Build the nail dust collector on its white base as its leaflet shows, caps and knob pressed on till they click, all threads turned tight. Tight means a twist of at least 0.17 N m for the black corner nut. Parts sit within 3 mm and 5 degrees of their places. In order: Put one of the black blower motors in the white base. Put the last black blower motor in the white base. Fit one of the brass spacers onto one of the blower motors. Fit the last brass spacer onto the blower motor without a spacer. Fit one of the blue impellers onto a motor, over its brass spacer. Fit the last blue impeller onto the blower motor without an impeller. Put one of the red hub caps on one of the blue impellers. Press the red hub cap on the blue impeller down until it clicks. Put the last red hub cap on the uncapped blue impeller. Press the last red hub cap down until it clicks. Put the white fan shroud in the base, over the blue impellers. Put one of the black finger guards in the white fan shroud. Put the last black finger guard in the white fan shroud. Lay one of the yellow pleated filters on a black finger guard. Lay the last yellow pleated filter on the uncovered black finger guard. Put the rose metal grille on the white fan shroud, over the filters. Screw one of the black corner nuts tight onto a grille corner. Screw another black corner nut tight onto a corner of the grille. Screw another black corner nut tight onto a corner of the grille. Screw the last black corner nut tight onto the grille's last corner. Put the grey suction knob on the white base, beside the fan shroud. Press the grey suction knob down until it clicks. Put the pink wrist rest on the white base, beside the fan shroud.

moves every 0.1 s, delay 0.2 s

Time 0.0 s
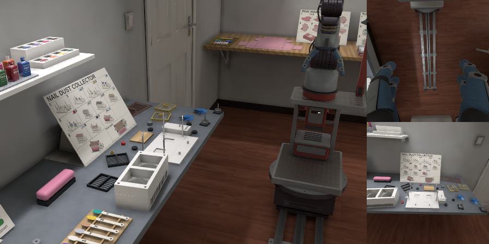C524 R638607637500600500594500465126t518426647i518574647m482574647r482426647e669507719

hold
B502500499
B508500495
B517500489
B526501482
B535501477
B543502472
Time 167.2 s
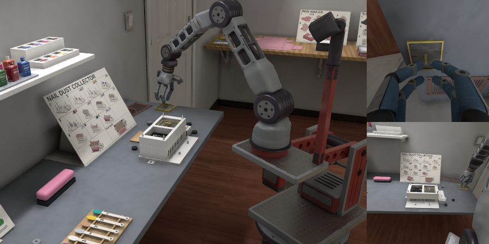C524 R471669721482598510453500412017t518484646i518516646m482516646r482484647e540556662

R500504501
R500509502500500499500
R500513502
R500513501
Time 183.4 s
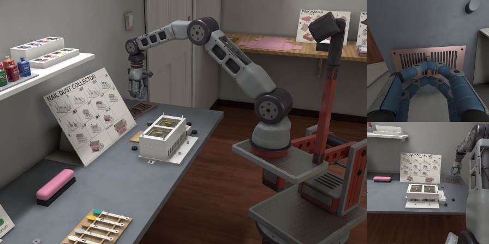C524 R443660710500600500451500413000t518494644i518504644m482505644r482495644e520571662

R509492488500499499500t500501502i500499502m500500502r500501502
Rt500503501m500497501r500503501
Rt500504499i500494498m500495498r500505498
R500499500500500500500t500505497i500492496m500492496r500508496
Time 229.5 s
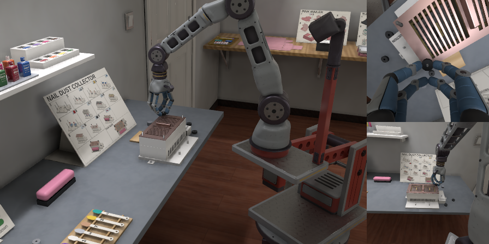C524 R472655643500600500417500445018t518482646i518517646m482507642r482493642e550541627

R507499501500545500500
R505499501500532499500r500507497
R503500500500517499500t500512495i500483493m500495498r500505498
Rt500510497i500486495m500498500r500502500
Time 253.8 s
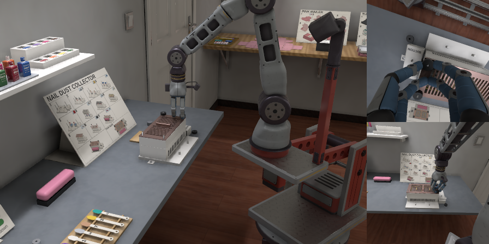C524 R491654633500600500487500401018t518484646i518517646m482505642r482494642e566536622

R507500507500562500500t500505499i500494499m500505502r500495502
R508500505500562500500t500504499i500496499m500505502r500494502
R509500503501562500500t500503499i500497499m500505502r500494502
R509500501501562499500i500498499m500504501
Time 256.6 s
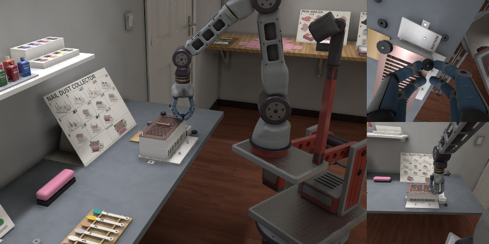C524 R496654627500600500599500513021t518482647i518518647m482511644r482488644e571535620

R508498505500443500500t500498500i500501500m500503500r500497500
R507500507499439500500t500496500i500504500m500504500r500496500
R505501508499438500500i500503500
R503500509500438500500i500501500m500504501r500497501
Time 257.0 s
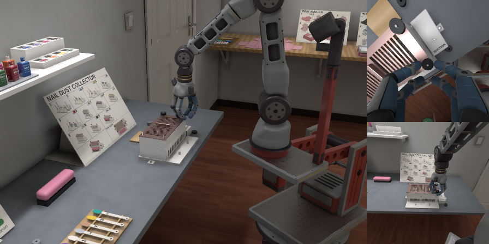C524 R498653629500600500575500567025t518480647i518520647m482515645r482484645e574535620

R501499509500437500500t500500499m500504501r500497501
R499500510500437500500t500501500m500504501
R497500509499438500500r500498501
R495500508499438500500
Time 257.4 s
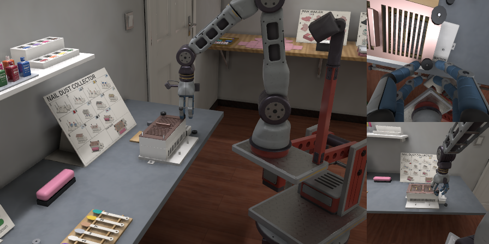C524 R500654632500600500499500600030t518477647i518523647m482519646r482480646e574535621

R493500507499437500500
R492501506500437500500r500499500
R492500504500437500500
R491500502500438500500
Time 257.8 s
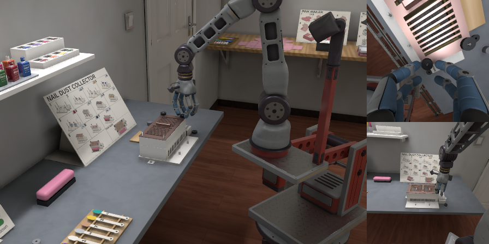C524 R498654635501600500423501564029t518478647i518522647m482521646r482478647e572535622

R491500500499438500500
R491501498499438500500
R491500496499437500500
R492500494500437501500
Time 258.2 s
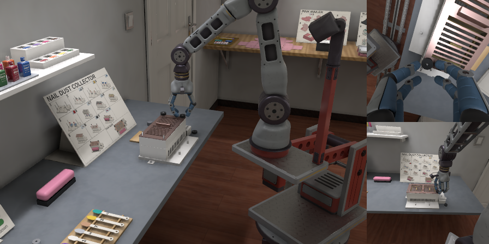C524 R495654636501600500401501484029t518478647i518522647m482521646r482478647e569535622

R494500492500437501500
R496500491500438500500
R497500491499438500500
R499500491499438500500
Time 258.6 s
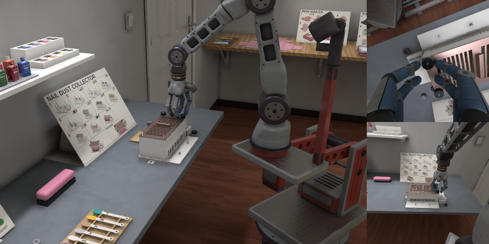C524 R492654634500600500449500414029t518478647i518522647m482522646r482478647e567536622

R502500491499437500500
R504500491500437500500
R506500492500438500500
R507500493500441500500
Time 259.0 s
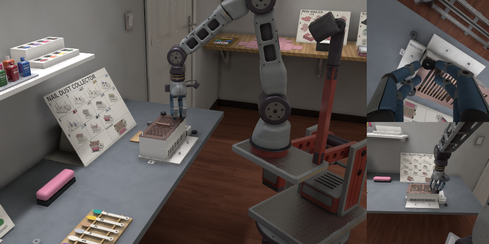C524 R491654631500600500531500405029t518478647i518522647m482522646r482478647e567536621

R507501495499447500500
R505502498499462500500
R502502499500481500500
R501501500500494500500
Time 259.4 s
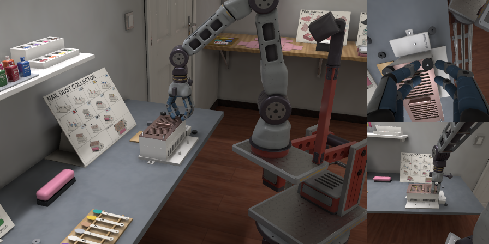C524 R494654628501600500590500457029t518478647i518522647m482522646r482478647e569535620

R500500500
hold
Rt500502500i500498500m500500501r500502500
R500500500500501500500t500505500i500495500m500496501r500505500
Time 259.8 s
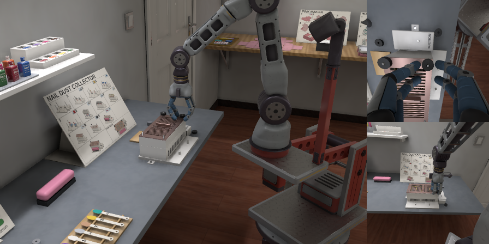C524 R494654628501600500596499474029t518478647i518522647m482522646r482478647e569535620

R500500500500503500500i500495500
R499500500500509500500t500503499i500495499m500495499r500504499
R497500501500516500500t500511495i500484493m500485493r500515494
R495500502500530500500t500518492i500474488m500476489r500524489
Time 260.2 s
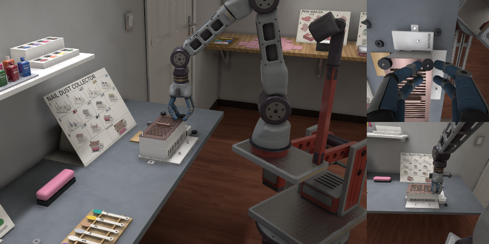C524 R494654628501600500596499471022t518481647i518519647m482518647r482482647e569535620

R494500504501543500500t500514494i500480491m500485493r500515493
R494499506501553500500t500510496i500485494m500498499r500502499
R494499507501558500500
R495499508500561500500i500484494r500503499
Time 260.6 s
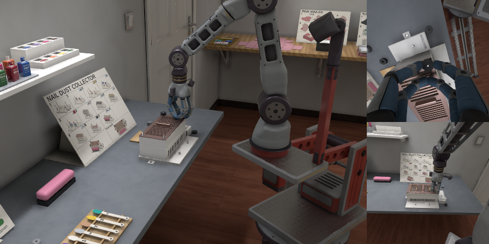C524 R492654629501600500573500431018t518484646i518518646m482506641r482494642e568536621

R497499509500562500500m500497499r500503499
R500499510501562500500
R501499509501562500500t500509497i500486495m500498500r500502500
R503499509501562500500
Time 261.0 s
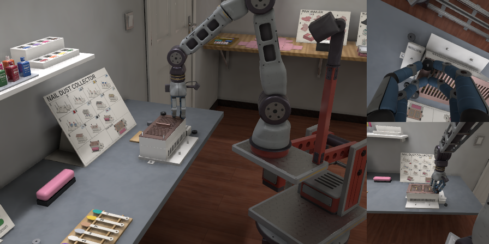C524 R491654632500600499498499400019t518483646i518518646m482507642r482493642e566536622

R505499508500563500500t500508497i500487495m500499500r500501500
R507499507500563500500t500508497i500489496m500501500r500499500
R508499505500562500500t500506498i500491497m500503501r500498501
R509499503501562499500t500505498i500493497m500503501r500497501
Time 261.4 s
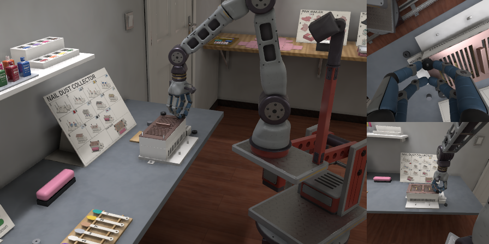C524 R493654635500600500423500436019t518483646i518517646m482507642r482493643e567536622

R509499501501562499500i500493498m500503501r500497501
R509500499500562500500i500494498
R509500497500562500500t501508497i500492497m500499499r500501499
R508499495500563500500t501510496i500489496m500496498r500504498
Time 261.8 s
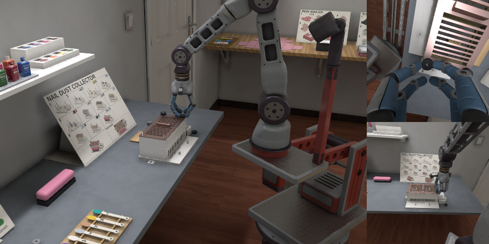C524 R496654636501600500401501516020t518482646i518517646m482510643r482490644e570535622

R507499493501563500500i500490497m500497499r500503499
R505499492501562500500t500511495i500487495m500495498r500504498
R503499491500562500500r500504499
R501499491500562500500t500513496i500485495m500495499r500505499
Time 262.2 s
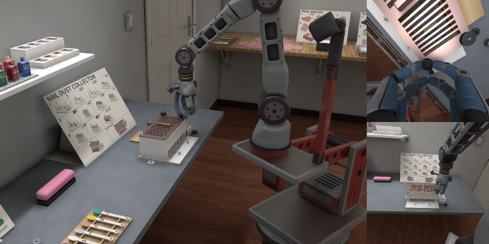C524 R499654634500600500448500585019t518482646i518517646m482508642r482493642e573535621

R499499491500562500500r500505499
R497499491500562500500
R495499492500563500500t500510497i499488496m500499500r500501500
R493500493501563500500t500507497i499491497m500502501r500497501
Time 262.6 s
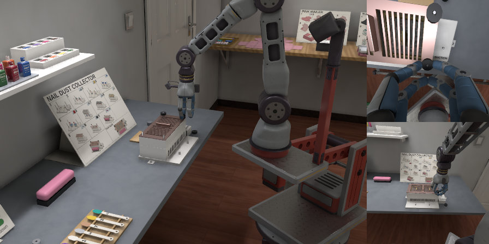C524 R500654631501600500529500596018t518483647i518517646m482506643r482494643e574535621

R492500495501561500500t501506498i499494498m500505501r500495501
R492500496501556500500t501504499i499496499m500506502r500494502
R493500498500548500500t501503499i499497499m500506502r500495502
R496500499500529500500m500505502r500496502
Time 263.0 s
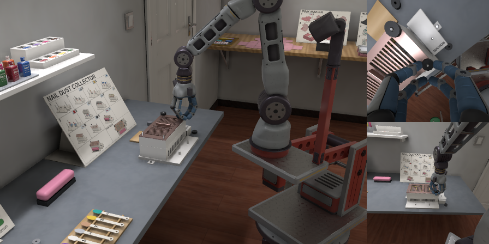C524 R497654628501600500591499541019t518483647i518518647m482510644r482490644e572535620

R498500500500512500500t500502499i499498499r500497501
Ri499498499r500497500
Rm500502500
Rt500504499i499495499m500499500r500501500
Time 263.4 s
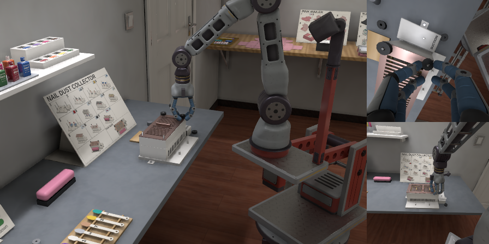C524 R496654627501600500600499507021t518482647i518519647m482515646r482485646e571535620

R501500500500497500500t500502500i500498500m500499500r500501500
R502500501500491500500t500499500i500501500m500499500
R503499501500479500500m500501500r500499500
R505498502500465500500i500501500m500502500
R507498503499452500500t500499500i500501500m500502500r500498500
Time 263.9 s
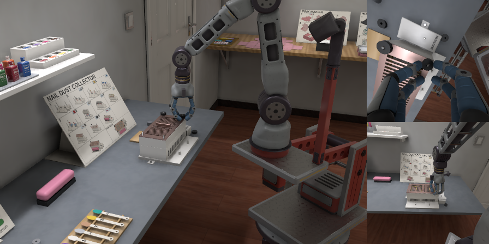C524 R496654627501600500599499512021t518482647i518519647m482515646r482485646e571535620

R508499505499443500500t500498500i500501500m500502500r500498500
R507500507499439500500t500496500i500503500m500504500r500496500
R505500508500438500500i500502500
R503500509500438500500t500499500m500504501r500496501
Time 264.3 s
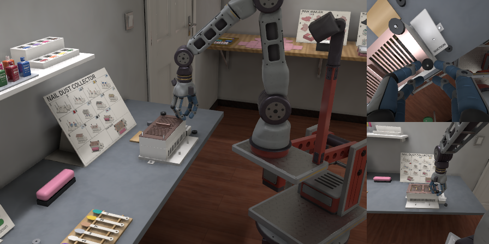C524 R498654629501600500575500566025t518480647i518520647m482517646r482483646e573535620

R501500509500437500500
R499500509499437500500
R497500509499437500500m500501500r500499500
R495500509499438500500r500499500
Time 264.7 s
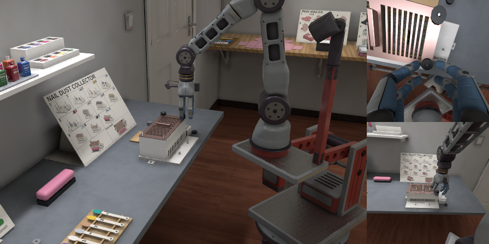C524 R500654632501600500499500600029t518477647i518522647m482521647r482479646e574535621

R494500507499438500500
R493500505500438500500
R492500504500437501500
R490500502499437501500
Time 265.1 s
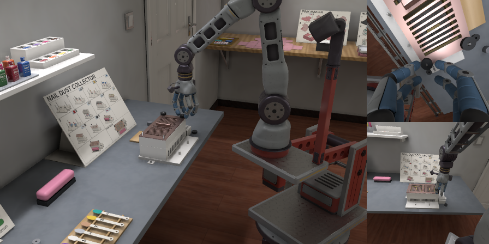C524 R498654635501600500424501565029t518478647i518522647m482522647r482478647e572535622

R490500500499437500500
R491500498500438500500
R492500496500438500500
R492500494500437500500
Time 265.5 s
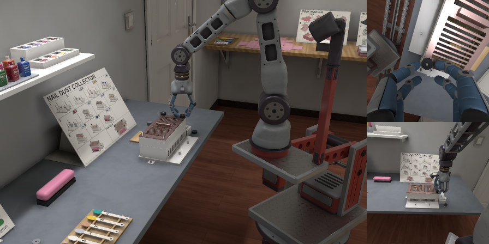C524 R495654636500600500401500484029t518478647i518522647m482522647r482478647e569535622

R493501492500437500500
R496500492499438500500
R498500491499438500500
R500500490499437500500
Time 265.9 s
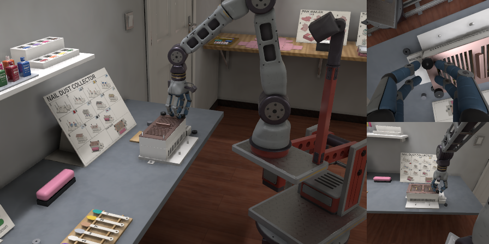C524 R491654634500600500448501414029t518478647i518522647m482522647r482478647e567536622

R501500490500437500500
R503500492500438500500
R505500492499438500500
R507501494499441500500
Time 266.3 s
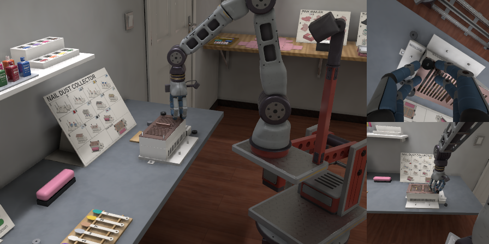C524 R491654631501600500531500405029t518478647i518522647m482522647r482478647e567536621

R507502496499447500500
R505502498500462500500
R503501499500480500500
hold
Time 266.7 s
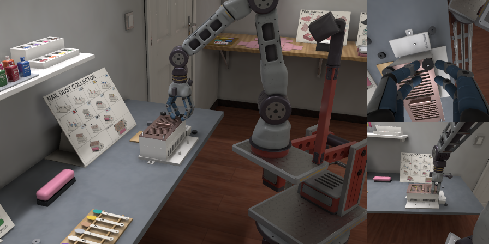C524 R493654628501600500590499457029t518478647i518522647m482522647r482478647e569536621

hold
hold
R499500500500502500500t500505500i500496500m500496500r500504500
R499500500500503500500t500504499i500495499m500496499r500504499
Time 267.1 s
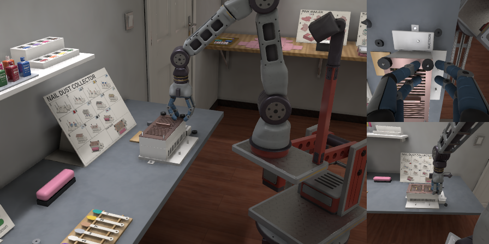C524 R494654628501600500596499473029t518478647i518522647m482522647r482478647e569535620

R499500500500508500500t500513496i500482494m500483494r500517494
R498500501500516500500t500502500i500499500m500498500r500502500
R496500502500530500500t500506498i500491497m500495499r500505499
R494500503500542500500t500514494i500480492m500488495r500512495
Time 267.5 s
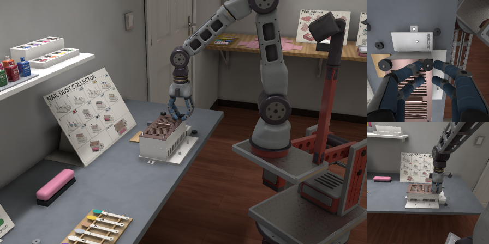C524 R494654628501600500594499466021t518482646i518518646m482512644r482488644e569535620

R494500505501551500500t500518492i500474488m500481491r500519491
R494500507501555500500t500514494i500480491m500489495r500511495
R495500508501557500500t500512495i500482493m500495498r500505498
R497499508500557500500t500510497i500485495m500498500r500502500
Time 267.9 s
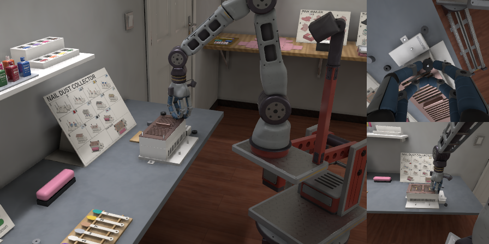C524 R492655629501600500559500419018t518484646i518517646m482506642r482494642e567536621

R499499508500556500500t500508498i500488497m500500501r500500501
R500499509501556500500t500507498i500490497m500502501r500498501
R502500509501557500500t500506498i500492498m500504501r500496501
R504500508501557500500t500504499i500494498m500505502r500495502
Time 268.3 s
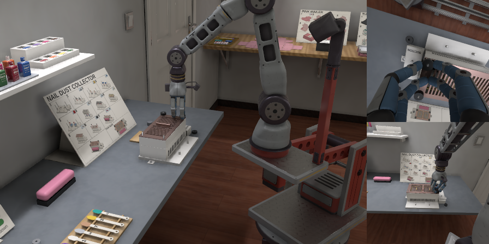C524 R491654633501600500485500401019t518483647i518518647m482507643r482493643e566536622

R505500507500557500500t500503499i500495499m500505502r500495502
R506500505500556500500i500496499m500504502r500496502
R508500504501556500500t500503499i500497499m500504501r500496501
R508500502501554500500i500498499
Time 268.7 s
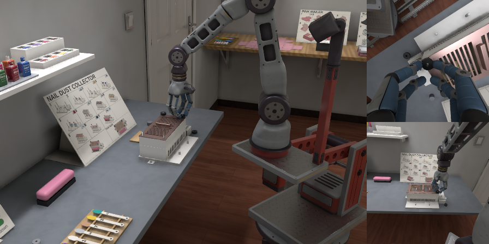C524 R493654636500600500420500440020t518482647i518518647m482512645r482488645e567536622

R507500501500545500500t501503499
R505500500500532500500t501502499r500498500
R502500500500518500500t500503499r500499500
Rt500505498i500496498m500498499r500502499
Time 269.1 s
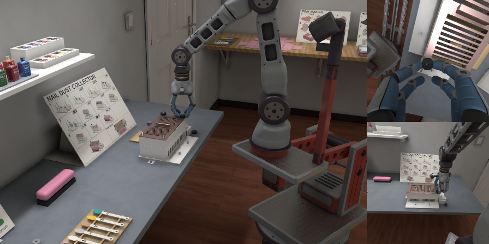C524 R496654637500600500400500504020t518482647i518518647m482515646r482485646e569535622

R500500500t500506498i500495499m500497499r500504499
hold
Rt500507498i500493498m500496499r500504499
Rt500509497i500490497m500494498r500506498
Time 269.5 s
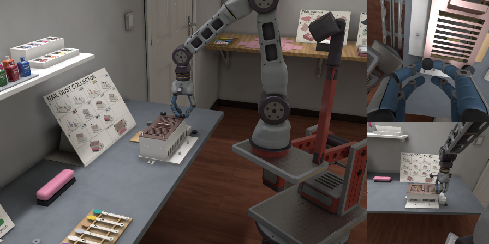C524 R496654637500600500401500514020t518482647i518518646m482514645r482486645e570535622

Rt500516493i500479491m500485493r500515493
Rt500525487i500467482m500475485r500525485
R500500500500501500500t501530484i500461477m500473482r500527482
R500500500500503500500
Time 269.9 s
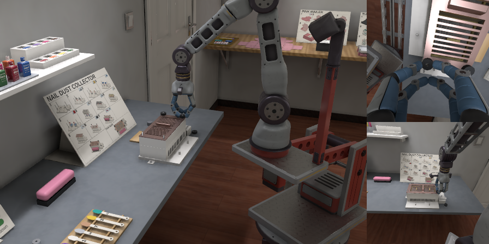C524 R496654637500600500401500514018t518483646i518517646m482506642r482494642e570535622

R500499500500505500500m500474484r500526484
R501499499500509500500t500530484
R501499499500514500500
R502499499500520500500
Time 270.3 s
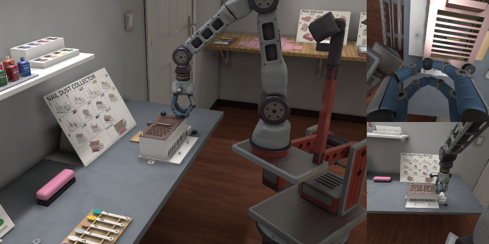C524 R496655637500600500402500518017t519484646i518516646m482505642r482495641e570535622

R503499498500525500500
R503499498500528500500
R503499497500530500500
R503499497500531500500
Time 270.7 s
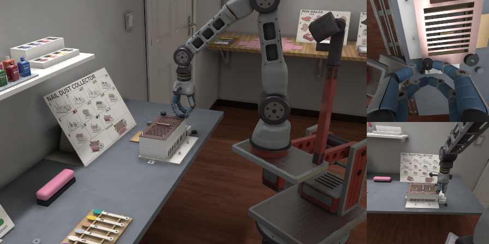C524 R498655636501600500411500545017t519484646i518516646m482505642r482495642e571535622

R503499497500531500500
R502499496500531500500
R502499496500531500500
R501499496501531500500
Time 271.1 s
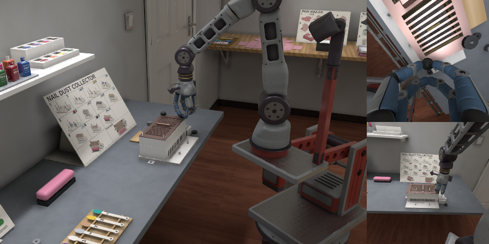C524 R499655635501600500436501577017t518484646i518516646m482505642r482495642e572535622

R501499496501531500500
R500499496500531501500
R500499496500531501500
R499499495500531500500
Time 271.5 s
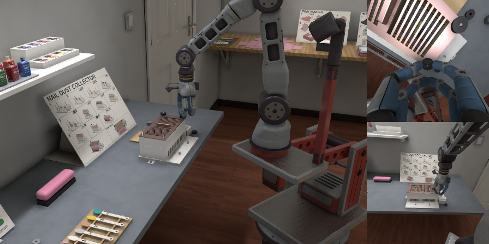C524 R500654633501600500473500596017t518484646i518516646m482505642r482495642e573535621

R499499495500531500500
R498499496500531500500
R498499497500525501500
R499499498500517500500
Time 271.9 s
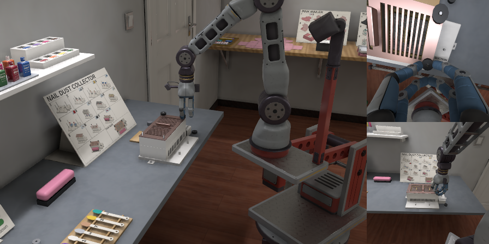C524 R500654631501600500514500599017t518484646i518516646m482505642r482495642e574535621

R499499499501512500500
R499500499501511500500
R500500501500497500500
R501500501499493500500
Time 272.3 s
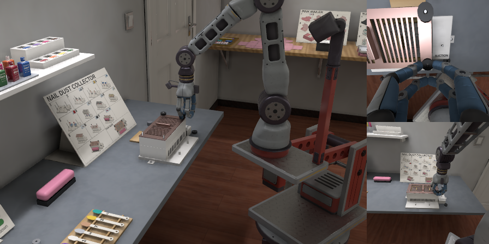C524 R500654630501600500536499593017t517484646i518516646m482505642r482495642e574535621

R500500501
hold
hold
R500500500500504500500
R499500499500508500500
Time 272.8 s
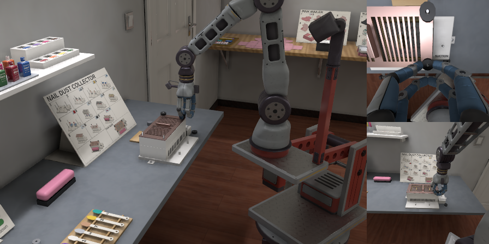C524 R500655630501600499531500595017t518484646i518517646m482505642r482495642e574535621

R499500499500509500500
R499500499500507500500t501529484i499461477
Ri499461477
R500500500i499461477
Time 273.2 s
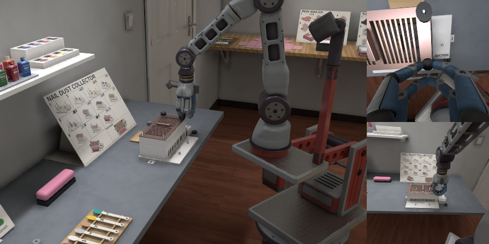C524 R500655630501600499538500592017t517484646i518517646m482505642r482495642e573535621

Ri498461477
Ri498461477
Ri498461477
Rt501516494i499478491m500486493r500514493
Rt500499500i500499500m500499500r500501500
Ri500501500m500501500r500499500
hold
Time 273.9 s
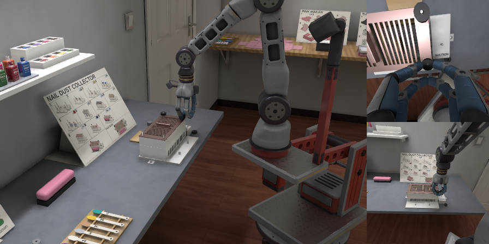C524 R500654630501600499541500591018t517484646i518517647m482505642r482495642e573535621

Rt500500499m500500499r500500499
Ri500500499
Rt500496499i500504499m500504500r500496500
Rt501493501i500507500m500512503r500488503
Ri500506500m500513503r500487503
Rt501498500i500502500m500511503r500489503
